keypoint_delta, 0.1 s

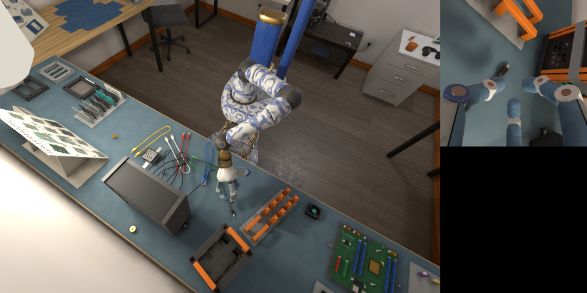R 104 873 273, 20 68 -70, -74 -37 -57, 25, tips 0 -21 147, 18 11 147, -18 11 146. Base. Camera 953, 6 85 52, 100 -7 0

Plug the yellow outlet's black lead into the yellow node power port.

R504521491506502504500499498t500500500i501500501m500500500 B500500500
